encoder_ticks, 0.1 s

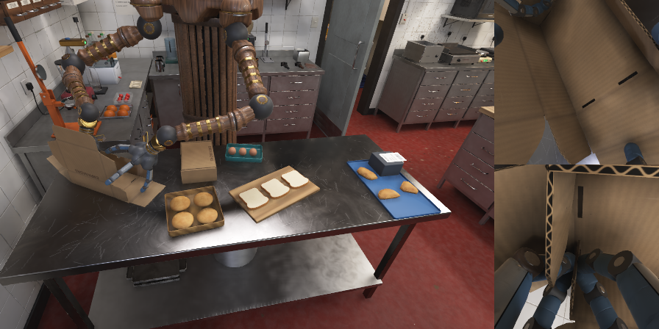R joints 61 69 -110 106 38 -71 19, 707 -329 918, 40 -14 -90, 72 66 22, 2, tips 0 -12 178, 10 1 177, 0 10 177, -10 -3 176. L joints 40 63 -100 94 84 -39 43, 709 -66 978, 17 -72 -67, -98 -4 -21, 195, tips 0 113 178, 111 0 178, -1 -117 175, -111 0 178. Torso joints 477. Base. Camera 1481 673 1723, -78 -19 -59, -26 96 4
2739,2834,792,3259,2479,1238,2268,2,0,-12,178,10,1,177,0,10,177,-10,-3,176,2501,2761,910,3112,2998,1609,2540,195,0,113,178,111,0,178,-1,-117,175,-111,0,178,477,0,0,2048

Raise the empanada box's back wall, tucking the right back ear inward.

2735,2832,792,3250,2487,1238,2264,0,0,9,163,-20,0,155,0,-20,155,19,0,154,2489,2755,920,3093,3028,1599,2509,195,0,111,178,103,0,179,0,-112,177,-104,0,179,476,0,0,2048
